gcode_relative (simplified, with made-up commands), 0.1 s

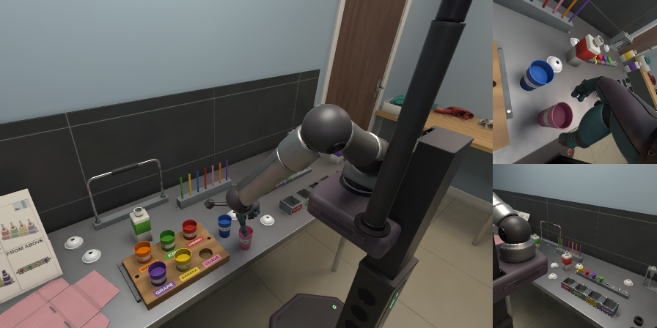R 307 265 113, -12 -13 -98, 71 -70 0, 69, tips 15 4 125, 24 89 126, 6 89 125, -10 40 66, -21 39 60. Base. Camera -256 783 828, 64 -57 -52, -64 -77 5

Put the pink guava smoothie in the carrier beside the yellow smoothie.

G91 G1 X0.5 Y-0.5 Z-8.8 A0.0 B0.0 C0.0 S69.7
